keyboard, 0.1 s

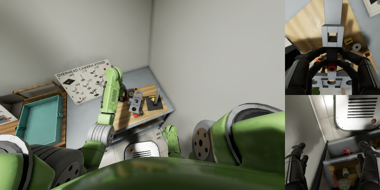R 223 1018 146, 0 100 0, -99 0 -13, 126, tips 18 -74 147, 18 74 147, -18 74 147, -18 -74 147. L -156 640 366, 0 100 0, 22 0 98, 21, tips 19 18 145, 18 -19 146, -18 -19 145, -18 18 146. Base. Head -7 59. Camera 1666, 0 85 52, 100 0 0

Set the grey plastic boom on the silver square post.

L> d9 r6 w3 q5 x15
